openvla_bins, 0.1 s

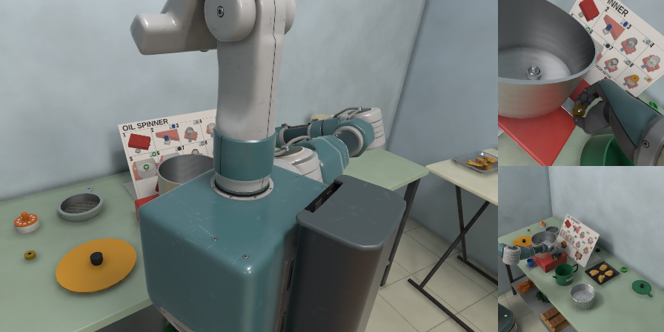R -74 67 1161, -16 93 33, -77 -33 54, 18, tips 13 30 124, 24 62 126, 4 63 126, -9 40 60, -21 39 55. Base. Camera 1488, 6 -88 -46

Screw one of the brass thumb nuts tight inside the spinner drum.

128 128 128 127 141 133 8 128 128 128 128 128 128 128 128 128 127 128 127 128 129 127 128 128 128
